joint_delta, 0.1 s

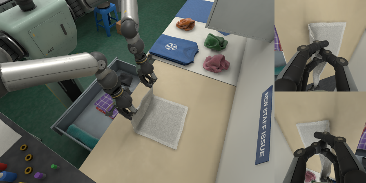R joints 114 23 -117 99 -63 -2 -14, 626 -102 958, 37 2 -93, -93 2 -37, 0, tips 0 4 139, 23 -6 141, 0 19 150, -23 -4 141. L joints 116 23 -120 100 -61 0 -14, 624 111 958, 36 -2 -93, 93 1 36, 0, tips 0 4 144, 23 10 141, 0 -12 150, -23 10 141. Torso joints 697. Base. Camera 832 -359 1592, -32 49 -81, 87 49 -4

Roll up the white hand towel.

R495501493508504516501500t500510493i500500500m500476491r500500500 L492501499508497513501500t500481488i500501500m500523490r500501500 T499 B500500500
